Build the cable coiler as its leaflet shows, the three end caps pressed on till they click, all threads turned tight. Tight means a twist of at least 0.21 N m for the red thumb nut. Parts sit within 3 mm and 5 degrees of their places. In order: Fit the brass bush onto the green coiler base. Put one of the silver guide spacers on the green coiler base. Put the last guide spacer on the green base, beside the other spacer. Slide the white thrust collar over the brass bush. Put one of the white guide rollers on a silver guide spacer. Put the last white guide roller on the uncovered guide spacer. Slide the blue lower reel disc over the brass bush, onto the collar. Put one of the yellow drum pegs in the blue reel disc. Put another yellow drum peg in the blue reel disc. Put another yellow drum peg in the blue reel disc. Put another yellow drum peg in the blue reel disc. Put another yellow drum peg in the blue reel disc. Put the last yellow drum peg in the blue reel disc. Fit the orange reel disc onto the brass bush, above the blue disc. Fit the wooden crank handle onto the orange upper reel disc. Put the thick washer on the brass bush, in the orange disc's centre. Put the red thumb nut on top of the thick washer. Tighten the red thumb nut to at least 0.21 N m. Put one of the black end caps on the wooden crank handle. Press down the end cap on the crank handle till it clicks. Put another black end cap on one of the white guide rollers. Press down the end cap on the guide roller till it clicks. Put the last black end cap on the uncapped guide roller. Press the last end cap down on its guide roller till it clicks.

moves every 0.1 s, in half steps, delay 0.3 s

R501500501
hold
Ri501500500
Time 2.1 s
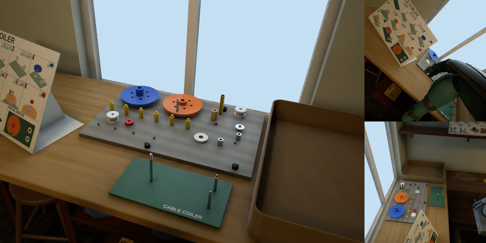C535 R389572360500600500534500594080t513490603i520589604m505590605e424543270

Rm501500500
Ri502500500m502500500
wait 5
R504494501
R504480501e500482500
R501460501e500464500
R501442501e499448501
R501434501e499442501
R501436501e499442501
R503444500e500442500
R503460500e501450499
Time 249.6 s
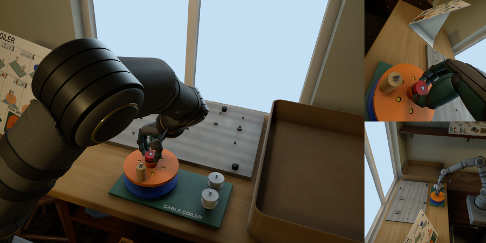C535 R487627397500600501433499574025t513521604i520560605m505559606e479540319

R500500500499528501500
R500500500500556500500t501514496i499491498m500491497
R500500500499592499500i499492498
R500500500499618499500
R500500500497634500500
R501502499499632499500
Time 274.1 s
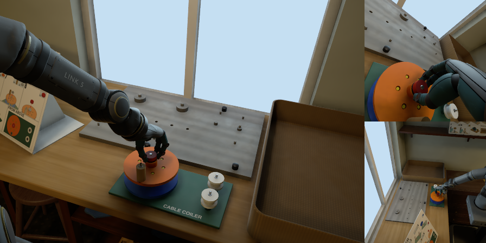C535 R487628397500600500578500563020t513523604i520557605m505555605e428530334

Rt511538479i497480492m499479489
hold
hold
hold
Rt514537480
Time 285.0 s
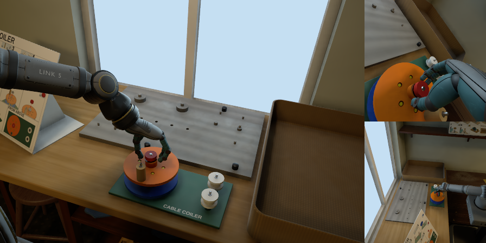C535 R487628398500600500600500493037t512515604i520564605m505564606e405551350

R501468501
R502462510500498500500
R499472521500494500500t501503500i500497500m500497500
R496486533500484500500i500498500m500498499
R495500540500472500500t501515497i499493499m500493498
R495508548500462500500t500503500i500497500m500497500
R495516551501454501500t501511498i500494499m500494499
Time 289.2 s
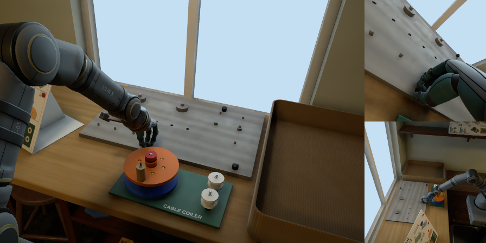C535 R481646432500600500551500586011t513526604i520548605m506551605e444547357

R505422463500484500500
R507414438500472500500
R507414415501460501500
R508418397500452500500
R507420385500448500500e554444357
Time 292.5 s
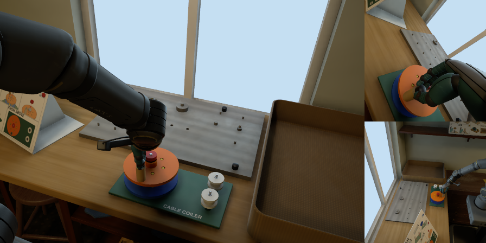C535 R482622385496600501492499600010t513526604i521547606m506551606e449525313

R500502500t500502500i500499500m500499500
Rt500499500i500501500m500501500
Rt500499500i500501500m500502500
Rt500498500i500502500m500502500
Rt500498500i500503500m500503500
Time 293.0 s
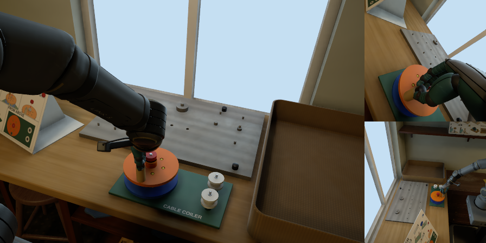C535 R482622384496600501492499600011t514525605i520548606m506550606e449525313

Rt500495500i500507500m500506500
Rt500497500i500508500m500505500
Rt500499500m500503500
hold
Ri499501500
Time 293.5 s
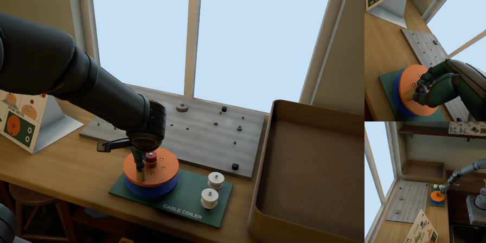C535 R482622384496600501492499600018t513522605i521551606m506555606e449525313

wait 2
R500488500
R500478500t499504500i500496500m500496500
R501470499498500496500t499506500i500494500m500494500
R501470499498500493500i500494500m500494500
Rt500505500i500493500m500493500
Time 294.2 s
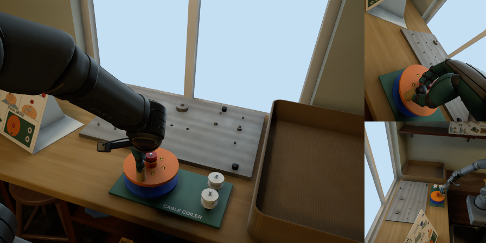C535 R482622384496600501492499600024t513521605i520558606m506558606e449525313

Rt500505500i500493500m500493500
R503500500t500505499i500493499m500493499
R503508500t500505500i500493499m500493499
R503512500t500505500
R501514501t500504500
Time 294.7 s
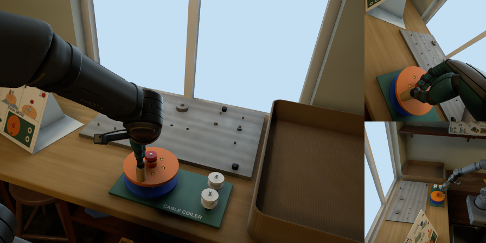C535 R482617384500600500492500600007t513528605i520549606m506549606e443524313

R501516501t500502500i500499500
R500518500t501507497i499496499m499497499
R500518500t502515494i498493497m499494497
Rt503521491i497490496m499492496
Rt502516494i498493497m499495498
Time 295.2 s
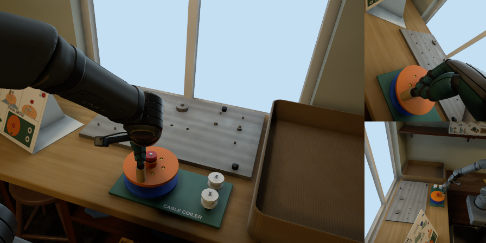C535 R482619384500600500492500600000t513533605i520542605m506541604e445524313

Rt501509497i498495498m500498500
Rt501506498i499497498m501500500
hold
R503510503
R503498503
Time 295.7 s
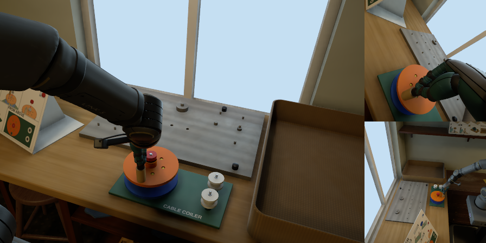C535 R482619384500600500492500600000t513535604i520542605m504538603e446524313

R502482504
R501464501t500506498i498496499
R506448503m500499500
R524448509500502500500t500501499i500501500m500503500
R549462522500508500500t499492500i501510501m500512501
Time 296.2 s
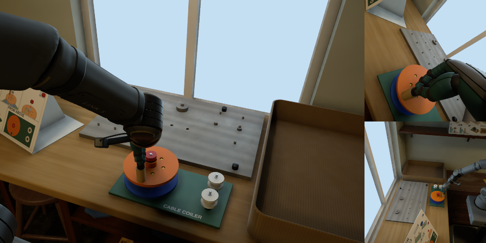C535 R482619384500600500492500600000t513535604i520542605m506540604e445525313

R581484536499520501500t499486501i500512500m501516501
R606504546500532500500t499486501i500515500m500516501
R623520554500540500500
R629530557500546500500
R629538560501548499500
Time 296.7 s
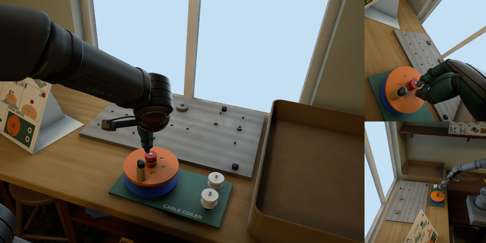C535 R488611387500600500496500600008t513529604i520549606m506550605e445524313

R627546558500548497500
R626552557500548497500
R624558555500548497500
R623564554500550497500
R617570551500550497500
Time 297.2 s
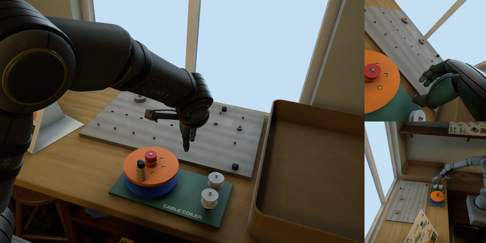C535 R512616397499600500524500597026t512520605i520559605m506559605e464531319

R607576547500548497500
R594580540500542497500
R570574531500530497500
R544564520
R523542511
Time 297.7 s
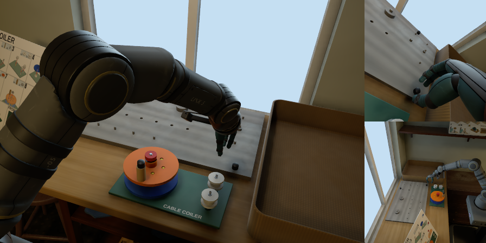C535 R535629407498600500554501584027t512520605i520559605m506559605e475544335

hold
hold
hold
hold
hold
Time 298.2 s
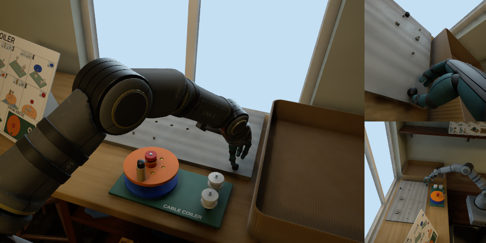C535 R544640411499600500564501576027t512520605i520559605m506559605e479555344

R500500500
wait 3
R497514500
R496528502t500505500i500497500m500497500
R496536502t500507500i500495500m500495500
R499532501m500495500
R500522500t500506500i500495500m500495500
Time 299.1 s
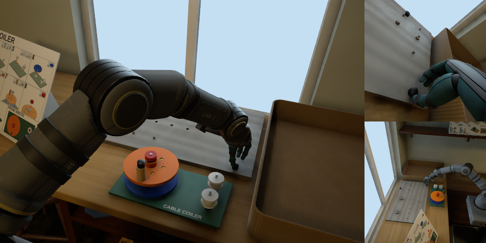C535 R544641412500600500565501576027t512520605i520559605m506559605e479556344

R500512500t500506500i500495500m500495500
Rt500504500i500495500m500495500
Rt500503499i500499500m500499500
Rt501507497i499498499m499497498
Rt501509497i499498499
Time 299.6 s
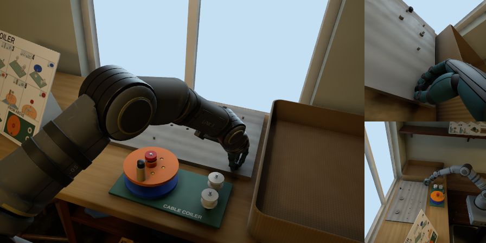C535 R544646412500600500565500576013t512527605i520552606m506553606e480558345

Rt501509497i499496499m499495498
hold
R500498500t500506499i500497499m500496499
R500486500
R500470497
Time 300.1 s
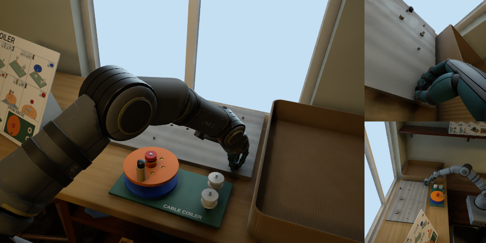C535 R544646412500600500565500576011t513529604i520552605m505553605e480558345

R493446487500502500500t500507498m500497499
R480432472500504500500
R461428448500508500500
R443434426500510500500
R433450411500512500500m500496498
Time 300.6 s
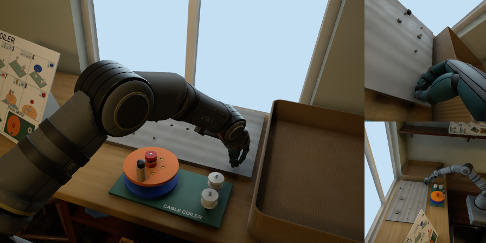C535 R544643411500600500565500576011t513528605i520551605m505553606e479556344

R432468407499510501500t500508498i499497499
R440488421499508501500m500495498
R455502440
R474506464
R487506482499502501500
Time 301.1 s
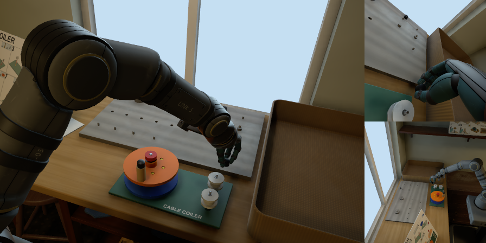C535 R532631396500600501570500572011t512528605i520551605m505553605e469540335

hold
hold
hold
R499500499
R497502500
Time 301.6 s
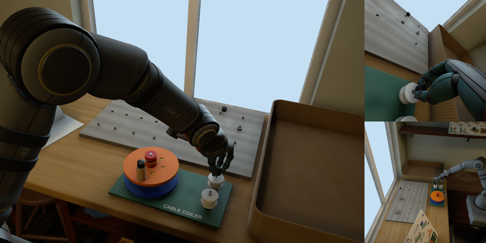C535 R528631390500600500571500570011t512528605i520551605m505553605e466535330

R497506500
R497508500
R500508500
R500508500
R500510500
R500510500
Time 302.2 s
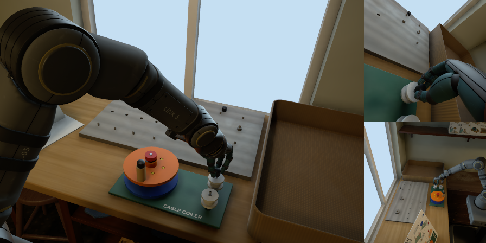C535 R527632390499600500571501570011t512528605i520551605m505553605e466535330

R500508500
hold
hold
hold
R500504500
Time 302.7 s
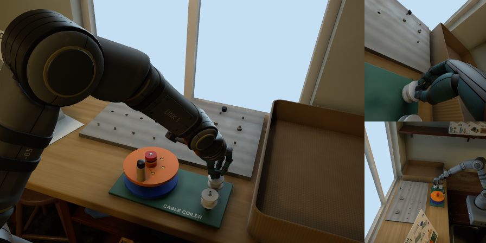C535 R527634390500600500571500570011t512528605i520552605m505553605e466536330

R500506500t500506498m500497499
Rt500502500i500499500m500499500
Rt500499500i500501500m500501500
Rt500499500i500502500m500501500
Rt500498500i500502500m500502500
Rt500497500i500503500m500502500
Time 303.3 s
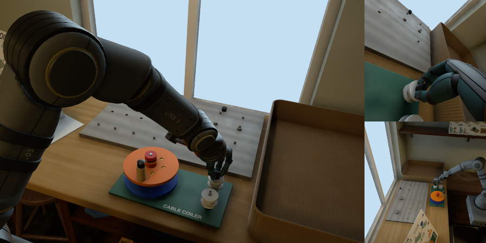C535 R527635390499600500571501570011t512528605i520552605m505553605e467536331

Rt500494500i500505500m500505500
Ri500503500m500504500
Rm500501500
hold
Rt501500499
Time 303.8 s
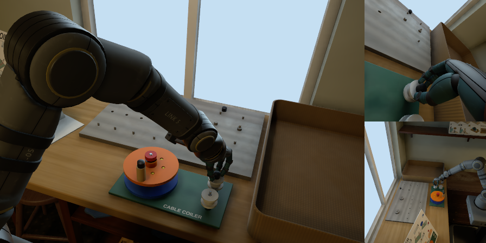C535 R527635390499600500571501570019t512524605i520556605m505556606e467536331

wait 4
R500488500
R500478500t500502500i500497500m500496499
R501470501t500504500i500495500m500494499
R503472503i500495500m500495500
R506480503t500503500i500495500m500495500
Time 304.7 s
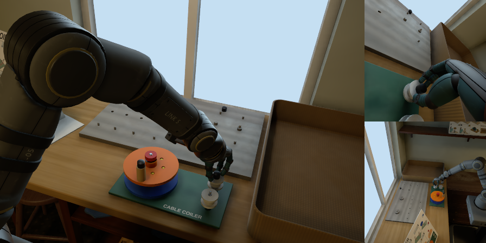C535 R527635390499600500571501570023t513522604i520557605m505558606e467536331

R504490501t500503500i500495500m500496500
R501500501t500503500i500495500m500495500
R500508500t500503500i500494500m500495500
R500512500t500503500i500494500m500495500
R500514500t500503501i500494500m500495500
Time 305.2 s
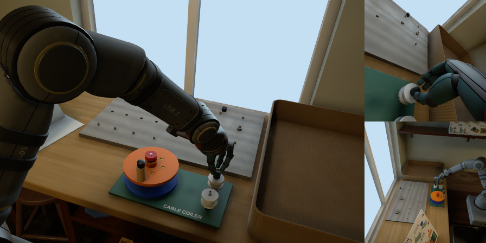C535 R528630390499600500571501570012t513526604i520550605m505550605e465535330

R500516500t500504500m500500501
R499518499500500500500t500505500m500501500
Rt500506500
hold
Rt500504499i499496499m500499501
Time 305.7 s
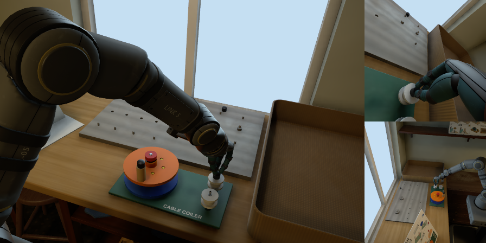C535 R528631391500600500571500570001t513530605i521543606m505544605e466535330

Rt500506497i498495498m500497500
hold
hold
R499496499
R499474499
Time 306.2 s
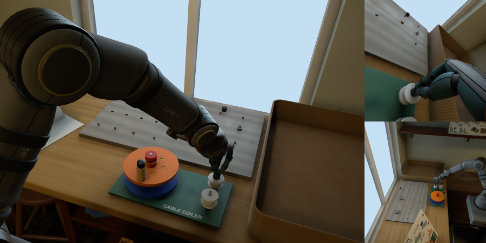C535 R528632391501600501571499570000t513534605i520540605m505545604e466535330

R499442499i499498499
R499412499t501506498m500498499
R500410500t502507498i499497499
R500424500t502508497i499496498m499498498
R500452500t502508497i499495498m499497498
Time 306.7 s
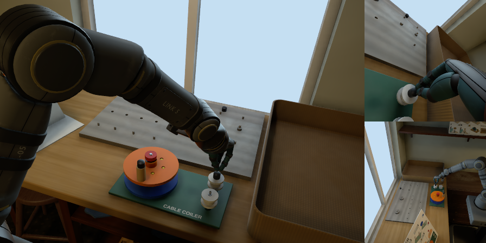C535 R528629391500600500571500570000t512535604i520540605m505544605e464534330

Rt502509496
R500490500t502510496i498494498m500496498
Rt501502499i499498499m500499500
Rt501499500i499498499m500501500
Rt501500500
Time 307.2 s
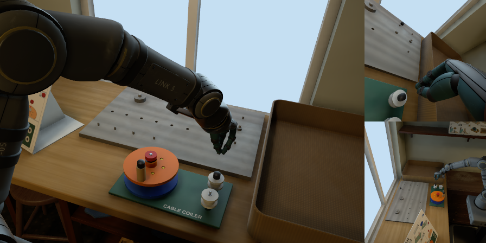C535 R528615390500600500571500570000t512537603i520541605m505543604e458531327

B501500500
B509498500
Rt501502499i501501500 B523496500
B538493500
B549491500
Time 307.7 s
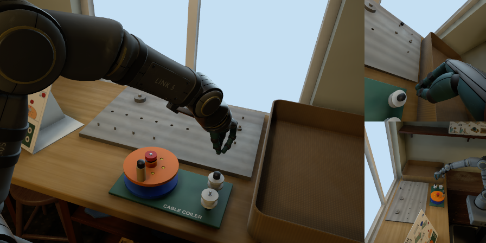C535 R528615391500600500571500570000t511534604i519539604m505544604e458531327

B555490499
Rm500500501 B553490499
B545491500
R500498497 B533494500
B517497500
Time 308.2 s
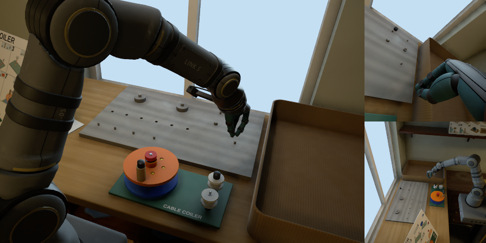C535 R540615410500600500571500570000t511533603i520539604m505544604e469531344

hold
hold
hold
hold
hold
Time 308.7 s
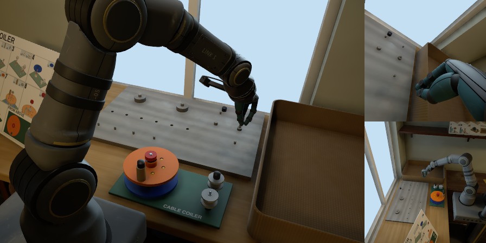C535 R546615420500600500571500570000t511534603i520539604m505544605e476531356

hold
R500504517
R501512537500502500500
R504520568503508500500t501499500i501506501m500503500
R505528593508512500500t501492501i501513502m501510501
R505534613511518500500t501487501i501517501m501514501
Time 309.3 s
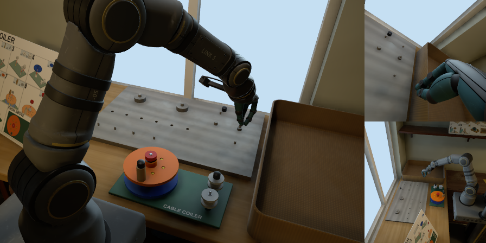C535 R546615420500600500571500570000t511533603i520539604m505544605e476531356

R504540623514522500500t501488501i500517500m500512500
R501542629516526498500i500510499
R499544632516526498500i500507499
R497544633516528498500
R496544632517528500500
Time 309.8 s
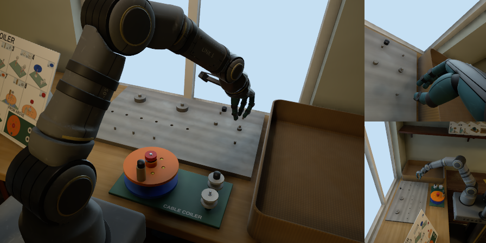C535 R547620437499600505577497564019t512523604i520552606m506557605e478538369

R494546630518528498500
R493548629518528498500
R491550625517526497500
R491550616516522498500
R491546594513516498500
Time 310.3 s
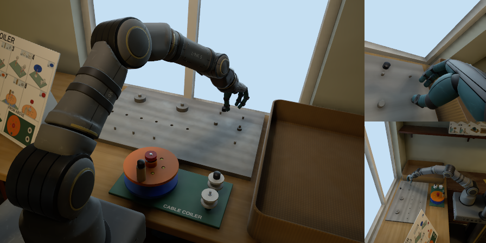C535 R547629463501599515587492548027t513520605i520559605m505559605e475555388

R492540567
R492528537
hold
hold
R501502501
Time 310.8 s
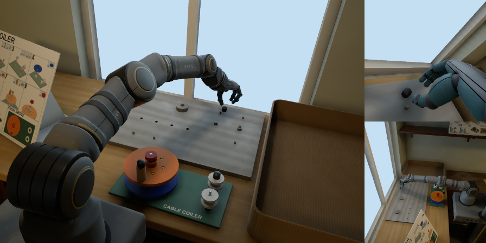C535 R546638484505597523593488534027t513520605i520559605m505559605e478582397

hold
hold
hold
R500514500
R501528501t500504500i500498500m500498500
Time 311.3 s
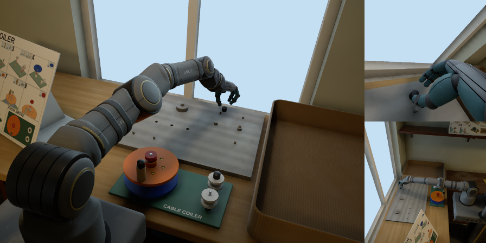C535 R545640487505597524593487534027t513520605i520559605m505559605e480588397

R501536499t500506500i500495500m500496500e522554488
R501534499t500506500m500496500e520548488
R499524499500500500500t500505500i500495500m500496500e511530494
Rt500505500i500495500m500496500e506516497
Rt500505500i500495500m500496500
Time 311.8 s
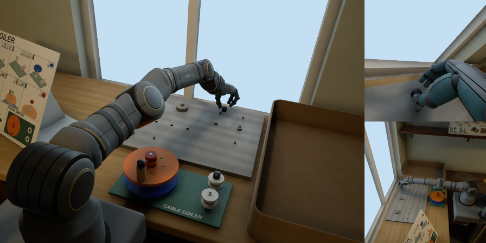C535 R545643487505597524593487533022t513522605i520557605m505558605e482592396

Rt500499500i499500500m500496500
Rt500502499i499498499m501500500
Rt501506498i499496499m500499499
Rt501509498i499494499m500498499
Rt501508498
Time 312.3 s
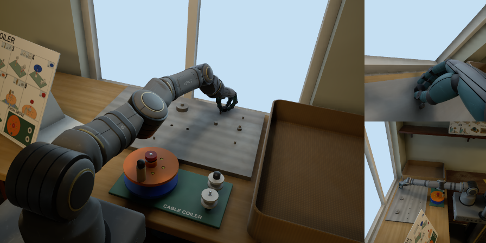C535 R545645487505597524593487533013t512527605i521553606m505553605e484596395

R501500499m500497499
R501494499
R503486500
R503474500
R501466499
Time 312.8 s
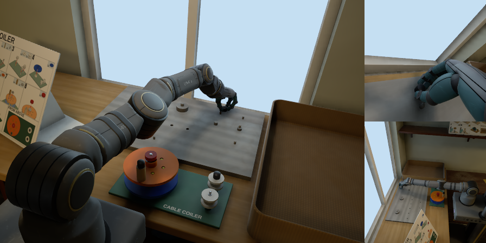C535 R545646487505597524593487533012t512528604i520552606m505553605e483596395

R498460496t501505499i500496499m500499500
R494460492
R493468490
Rm500498499
R498492496
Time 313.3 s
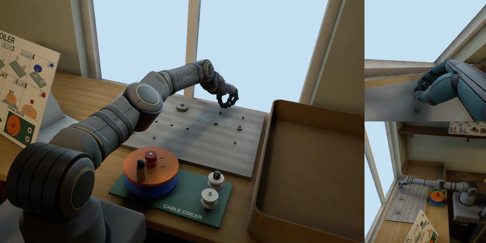C535 R545641487505597524593487533012t512528605i520552606m505553605e480591397

hold
hold
hold
hold
hold
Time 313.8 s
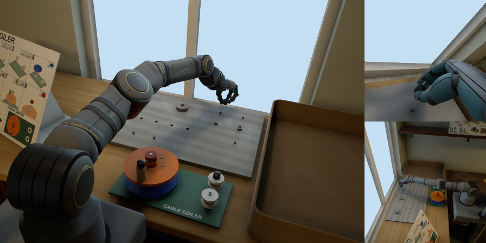C535 R544637486505597524593487533012t512528605i521552606m505553605e475586399

R501498499
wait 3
R501492482
R501488462500496500500
R498480432500484500500
R498480410499472501500t502506498
R498480393499462501500t502507498i499496498m500498499
R495482384499454501500i499495498
